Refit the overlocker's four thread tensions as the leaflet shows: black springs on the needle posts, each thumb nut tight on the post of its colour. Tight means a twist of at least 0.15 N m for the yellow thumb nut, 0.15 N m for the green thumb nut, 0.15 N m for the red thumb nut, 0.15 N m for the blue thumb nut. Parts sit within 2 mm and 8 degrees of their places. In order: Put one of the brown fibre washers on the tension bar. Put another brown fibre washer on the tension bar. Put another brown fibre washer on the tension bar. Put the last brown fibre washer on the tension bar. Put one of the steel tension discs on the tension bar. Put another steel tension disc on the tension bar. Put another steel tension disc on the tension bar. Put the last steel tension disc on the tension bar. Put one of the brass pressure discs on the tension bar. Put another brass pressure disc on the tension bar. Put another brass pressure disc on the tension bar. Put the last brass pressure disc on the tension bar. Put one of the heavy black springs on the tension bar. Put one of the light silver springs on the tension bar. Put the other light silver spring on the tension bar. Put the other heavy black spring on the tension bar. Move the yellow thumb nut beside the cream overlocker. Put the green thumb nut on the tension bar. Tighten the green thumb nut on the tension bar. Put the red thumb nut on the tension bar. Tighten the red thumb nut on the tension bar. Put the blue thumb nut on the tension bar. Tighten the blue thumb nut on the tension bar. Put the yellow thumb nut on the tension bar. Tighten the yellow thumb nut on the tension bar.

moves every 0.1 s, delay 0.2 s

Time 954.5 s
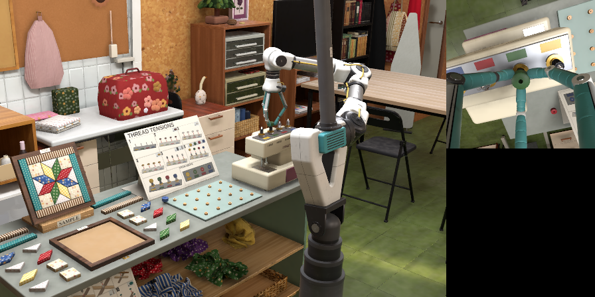C518 R556658843500600500400500509021t500483698i515508699m486509699e646605839

R500498498500572500500i483493494m516488494e503492496
R500499498501572500500
R500498498501572500500
R500498499500572500500e502493496
R500499499500572500500
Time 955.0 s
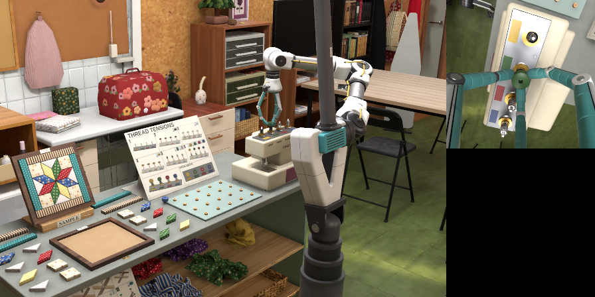C518 R556658843500600500465500594021t500483698i515509699m485509699e646600837

R500498499500572500500e503491495
R500499498500572500500
R500498499500572500500e503489494
R500499498500569500500
R500498499501550500500
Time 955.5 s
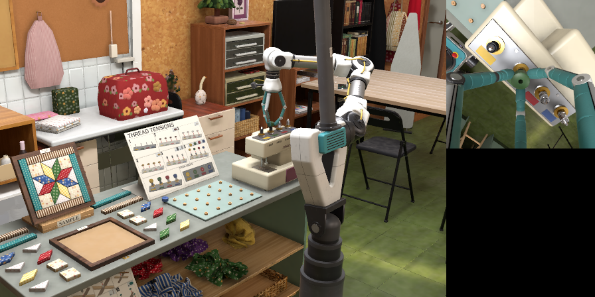C518 R556658843500600499561500579021t500483698i515509699m485509699e647596835

hold
R500498498500510500500
hold
hold
hold
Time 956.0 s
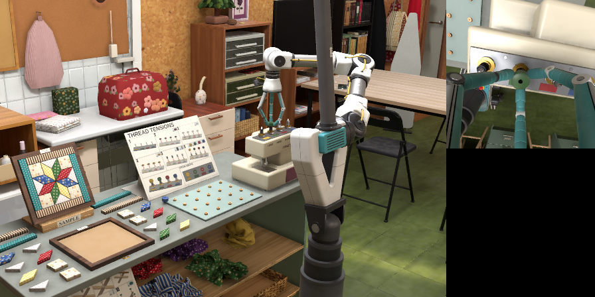C518 R556658843500600500589500545021t500483698i514509699m485508699e647594834

hold
hold
R501498498
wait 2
Rt500506498i491496497m508494496
R500498498501495500500t500501500i499500500m500501500
R500498498500476500500t500499500i501501500m499501500
R500498498500454500500t500499500i501501500m499501500e500508504
R500499498500438500500t500498500i502501500m499501500
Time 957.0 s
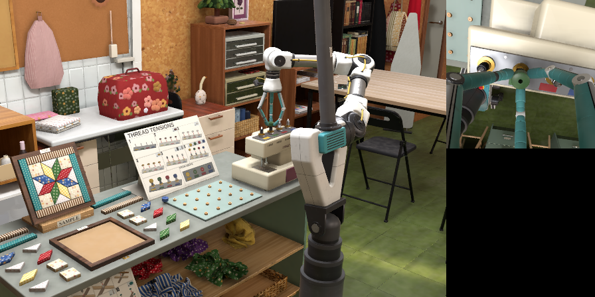C518 R556658843500600500588500547024t500482699i516509699m484509700e647594834

R500498498500431500500t500497500m498501500
R500499498500429500500i502501500m497501500e500513506
R500499499500428500500i502501500m497502500
R500499499500428500500e501512505
R501499498500427500500t500499501
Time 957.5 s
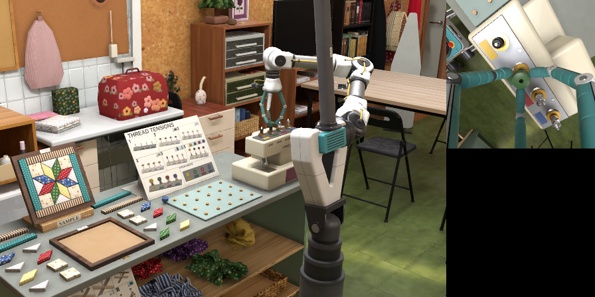C518 R556658843500600500520500598030t500478699i518511699m481510700e647598836

R500499498500428500500i501500500e501510504
R500498498500428500500
R500498499500428500500
R500498499500428500500e500510504
R500499499500428500500
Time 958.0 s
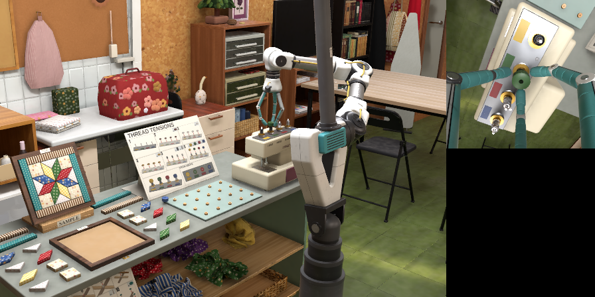C518 R557658843500600500427500568033t500477700i520512699m480512700e646602838

R500499498500428500500t500499500
R500499498500427500500e499510504
R500499498500427500500
R500498498500428500500e499508503
R500499498500428500500
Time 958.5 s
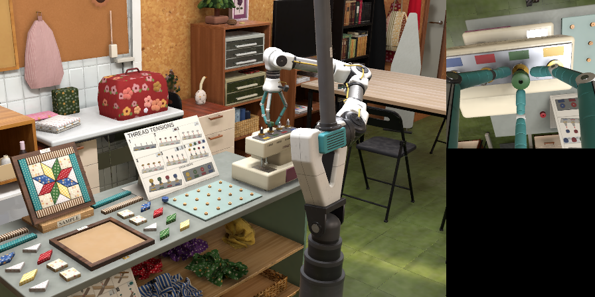C518 R556658843500600500404500472034t500476700i520512699m480512700e646606840

R500499499500428500500e499506502
R500499499500428500500
R500498498500428500500
R500498498500431500500
R500499498500450500500e500506502
